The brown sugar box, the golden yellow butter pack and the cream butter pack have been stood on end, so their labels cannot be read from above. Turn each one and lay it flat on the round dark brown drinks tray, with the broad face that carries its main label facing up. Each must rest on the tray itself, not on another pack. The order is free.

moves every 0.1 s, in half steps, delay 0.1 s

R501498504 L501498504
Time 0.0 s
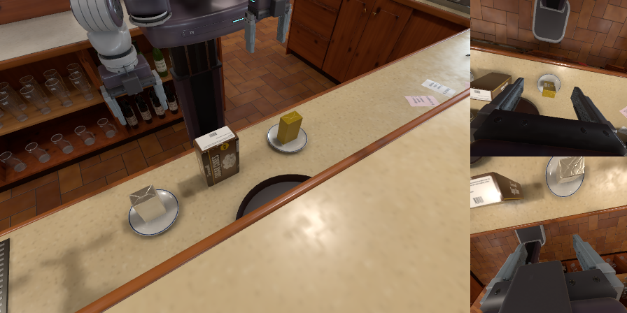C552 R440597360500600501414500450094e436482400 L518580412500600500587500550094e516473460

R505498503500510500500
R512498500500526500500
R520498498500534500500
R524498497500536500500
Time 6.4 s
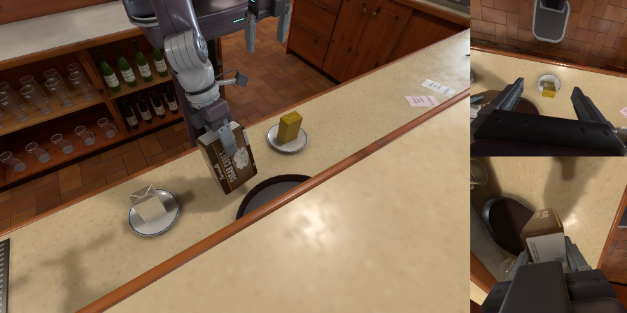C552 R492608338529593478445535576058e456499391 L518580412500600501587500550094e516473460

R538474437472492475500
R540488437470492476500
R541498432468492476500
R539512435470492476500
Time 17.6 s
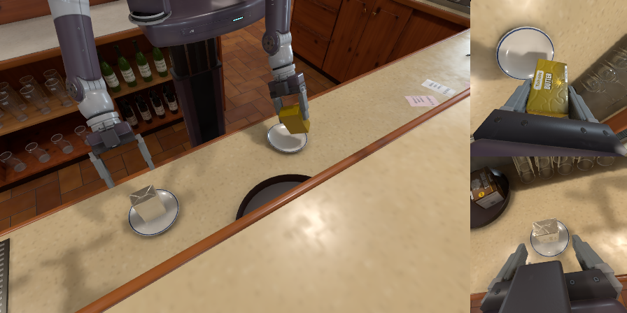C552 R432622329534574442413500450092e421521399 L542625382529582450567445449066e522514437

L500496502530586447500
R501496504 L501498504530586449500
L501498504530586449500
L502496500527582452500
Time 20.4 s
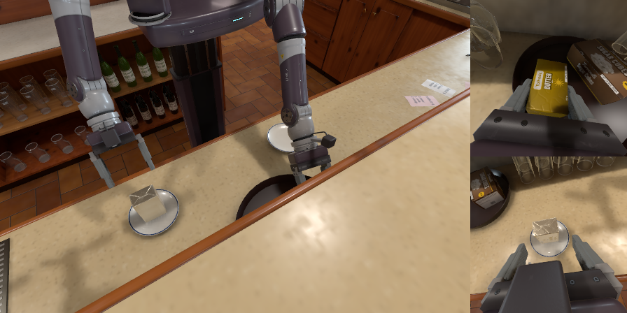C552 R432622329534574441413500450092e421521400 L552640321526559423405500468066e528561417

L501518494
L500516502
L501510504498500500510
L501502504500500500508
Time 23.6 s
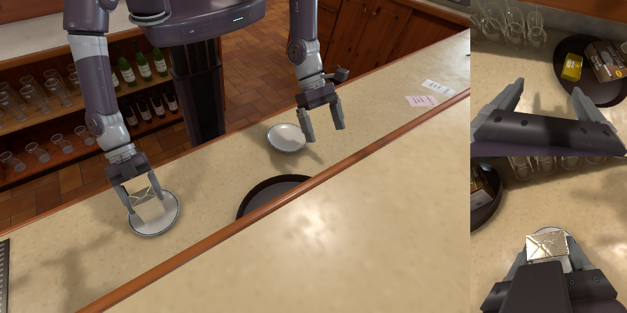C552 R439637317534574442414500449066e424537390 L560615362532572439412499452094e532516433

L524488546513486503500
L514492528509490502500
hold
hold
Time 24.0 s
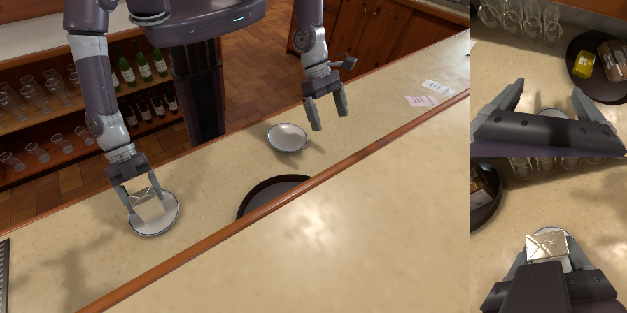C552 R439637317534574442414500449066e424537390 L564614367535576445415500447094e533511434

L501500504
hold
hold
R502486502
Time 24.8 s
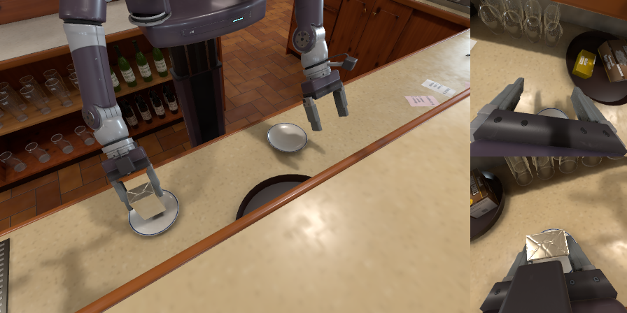C552 R441630318534574442410508457066e425529391 L564614368535577446416500447094e533511434

R513466503513532473500
R509482502522548459500
R504492501531568444500
R500496502536576439500
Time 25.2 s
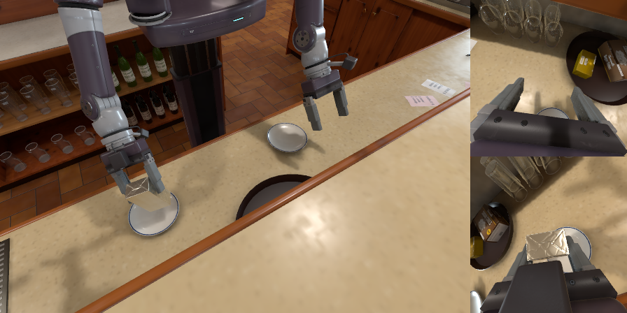C552 R443626318534574442408540497066e426524389 L564614368535577446416500447094e533511434

R500496502536576437500
R500496502534576438500
R501496504536578437500
R499496504536578437500
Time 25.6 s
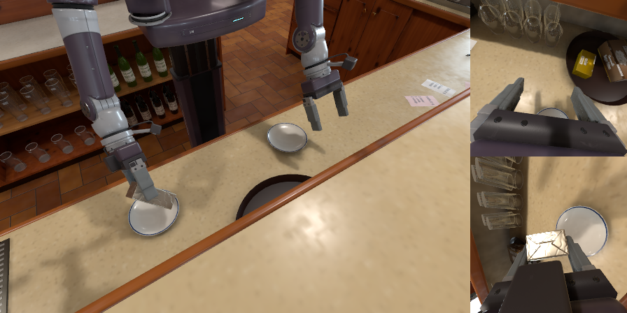C552 R442626318534574442452567557066e426522385 L564614368535576446415500447094e533511434

R503496505535574442500
R517496511533554464500
R533498520532530489500
R549498529532522497500
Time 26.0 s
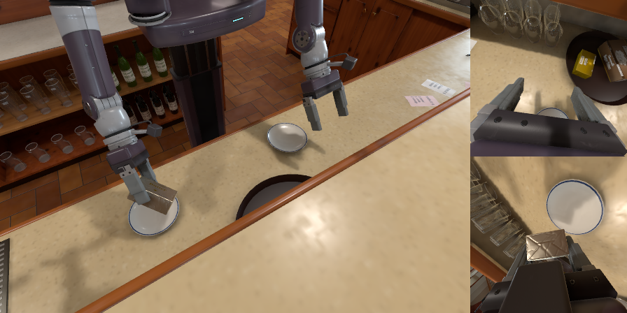C552 R446626319531580448499555584066e429518382 L563614367535576446416500446094e533511434

R562498534530522498500
R575496535528524498500
R583498538526526497500
R590498540523528495500
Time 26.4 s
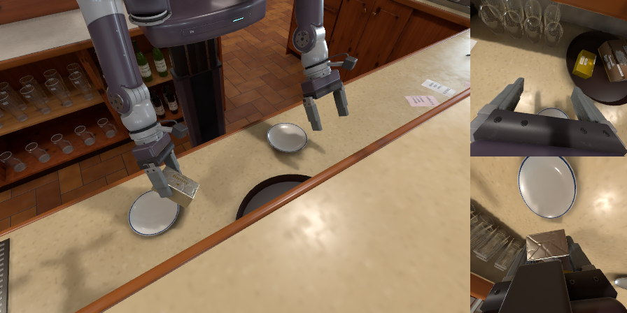C552 R461626326523589462517535592066e442512380 L564614368535577446416500446094e533511434

R596500541521530494500
R602500538516532488500
R603502536511532485500
R603504532505532485500
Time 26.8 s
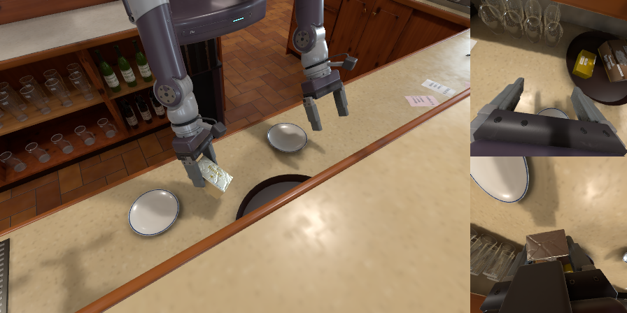C552 R483627334521593469541521589066e458511382 L564614368535577446416500446094e533511434

R604506527500534482500
R603508521497532478500
R599512514493528475500
R591516506488526474500
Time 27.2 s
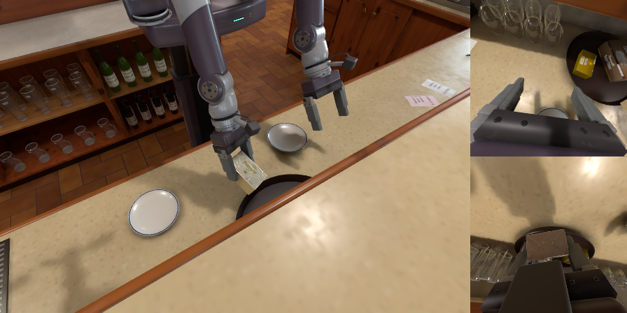C552 R505630338525589462564514576066e467522394 L564614368535577446416500446094e533511434

R581518497486524472500
R565516488486520472500 L498498502
R549512480486516474500
R530510479488512480500e493570518
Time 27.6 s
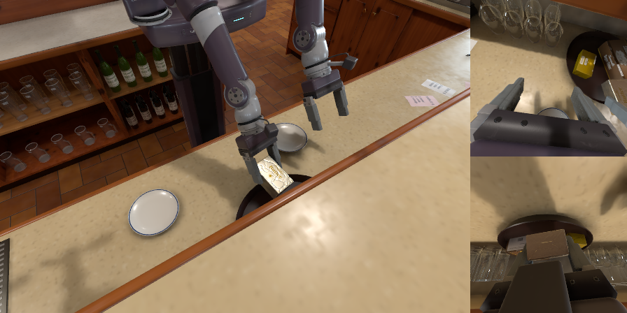C552 R521635335534579449577507563066e466544405 L564614368535576446415500447094e533511434

R517506484488508484500
R512504487489506488500
R510502488491506488500
R510506488491508488500
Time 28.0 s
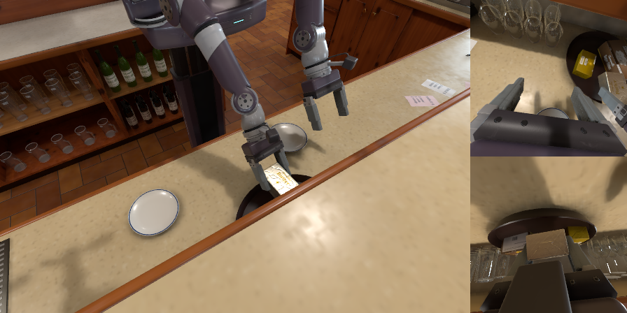C552 R525637332538572443581503558066e466552406 L564614368535576446416500446094e533511434

R510508488491506488500e512514489
R507504492494502491500
R502498498
hold
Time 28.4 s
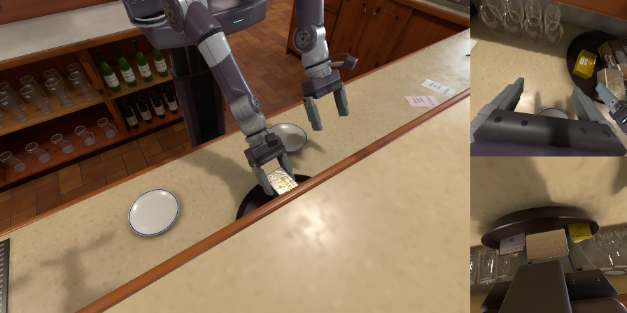C552 R527638330541568439583500556066e467554405 L564614368535577446416500446094e533511434

hold
hold
R498498502500502498500
R502504498
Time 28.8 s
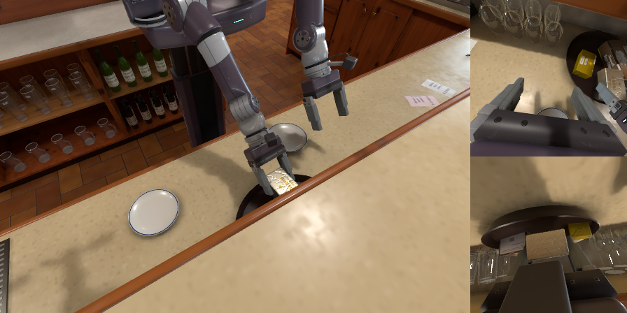C552 R526638330541568439583500555066e467554405 L564614368535577446416500447094e533511434

R507516486502498500500
R511524483
R508530488500498500500e514528479 Le501502496
R503528495500498500500
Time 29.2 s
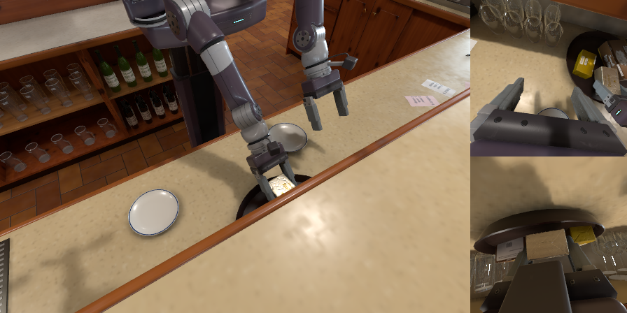C552 R529644327541569440583499556066e470559401 L564614368535576446416500447094e533511434

R500520500
R498510502500500500510
R499502504500500500508
hold
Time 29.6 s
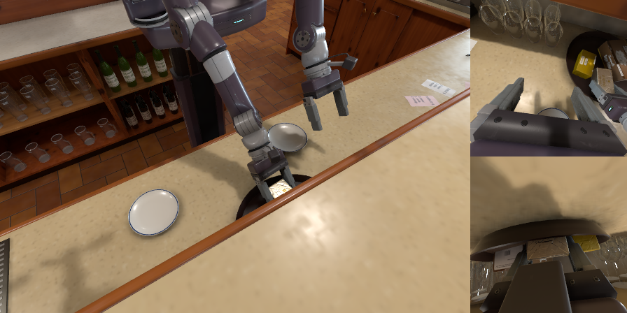C552 R529648326541569441583499556075e470562401 L564614368535576446415500447094e533511434

hold
hold
hold
hold
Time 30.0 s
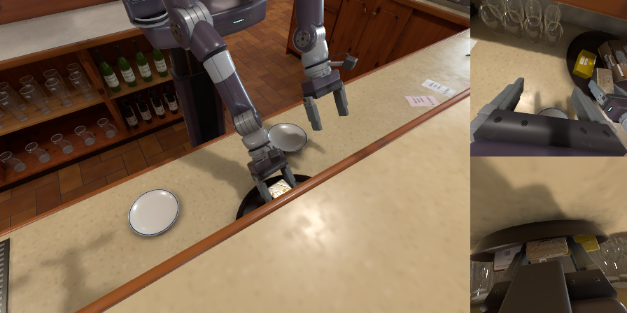C552 R529648327541569441583499556074e470562401 L564614368535577446416500447094e533511434

R490482512
R485464524e491462514 Le502502500
R477448535
R469436545500500500520
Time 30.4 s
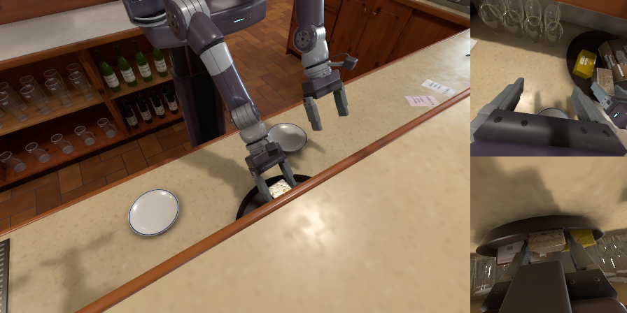C552 R526641331542569441583499556074e467554404 L564614368535576446416500446094e533511434

R460434555505500505500
R457438560512500508500
R456444562514500509500
R458450562515500511500
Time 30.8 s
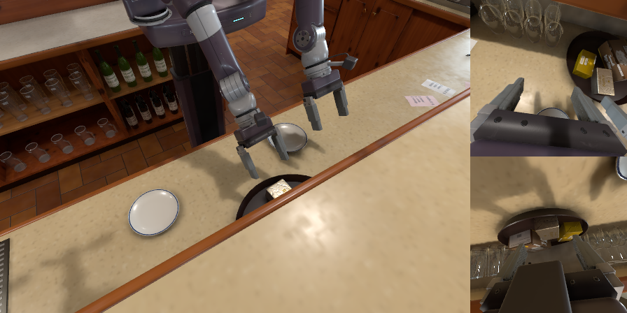C552 R518625342539573444583499556094e462534411 L564614368535577446416500447094e533511434

R451468569517500513500
R462460555517500511500
R467472546517500511500
R473480536514500509500
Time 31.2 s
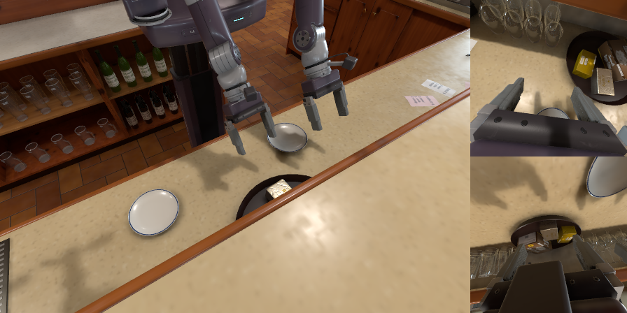C552 R509619355533582453583499556094e461517414 L564614368535577446416500447094e533511434

R484488522509500506500
hold
hold
hold
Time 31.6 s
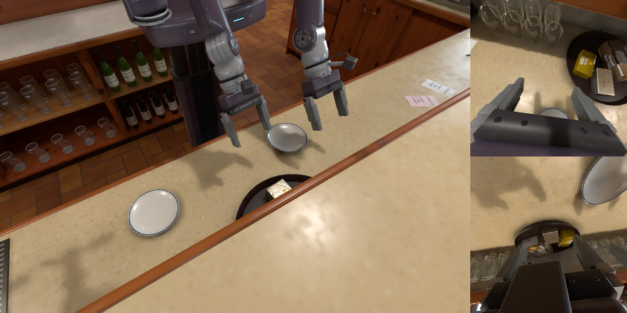C552 R508617357531584456583499556094e461512413 L564614368535577446416500447094e533511434

hold
hold
hold
hold
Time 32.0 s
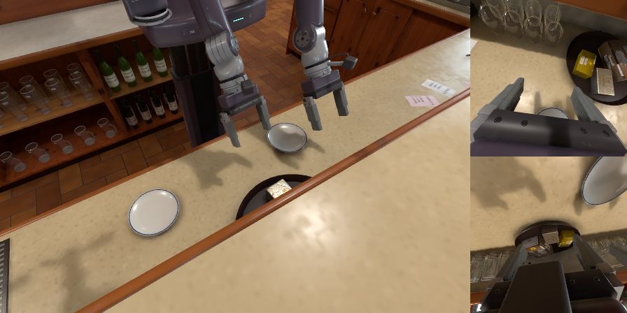C552 R508617357531585456583499556094e461512413 L564614368535576446416500447094e533511434

hold
hold
hold
hold
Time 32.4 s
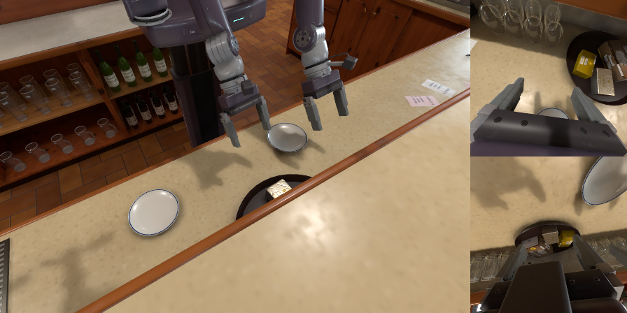C552 R508617357531585456583499556094e461512413 L564614368535577446416500447094e533511434

hold
hold
hold
hold
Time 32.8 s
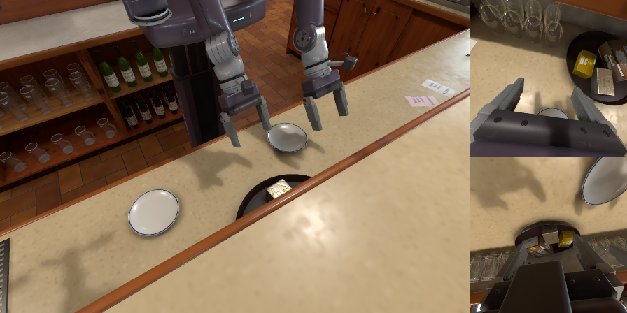C552 R508617357531585456583499556094e461512413 L564614368535576446416500447094e533511434

done
